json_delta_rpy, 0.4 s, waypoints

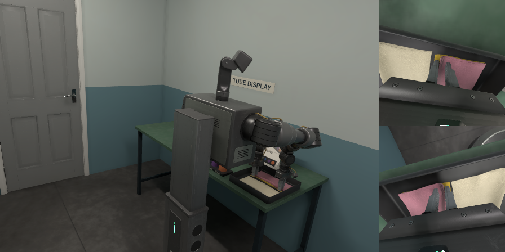R 554 -91 825, 0 0 -100, -100 -1 0, 16. L 552 119 825, 0 0 -100, 100 1 0, 16. Base. Camera -806 -884 1636, 58 76 -30, 81 -59 7

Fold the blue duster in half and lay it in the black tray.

{"right": {"position": {"x": -7.4, "y": -0.8, "z": 1.2}, "rotation": {"roll": -0.1, "pitch": -0.3, "yaw": -0.1}}, "left": {"position": {"x": -7.7, "y": -0.6, "z": 0.2}, "rotation": {"roll": -0.1, "pitch": 0.1, "yaw": 0.2}}}
